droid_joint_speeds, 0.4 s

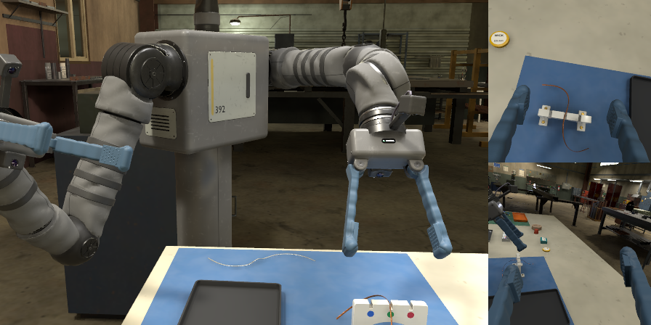R joints -5 20 82 128 -119 108 -87, 323 -546 1128, 98 20 -7, 22 -92 34, 124. L joints 93 -15 -98 54 -110 56 4, 625 -304 1003, 36 -50 -79, -82 -58 0, 100. Camera 806 -849 1230, -60 77 -21, 79 62 0

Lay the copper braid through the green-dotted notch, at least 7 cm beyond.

[0.00, 0.00, 0.00, 0.00, 0.00, 0.00, 0.00, 0.00, 0.16, 0.16, 0.03, 0.30, -0.02, 0.09, 0.13, 0.03]
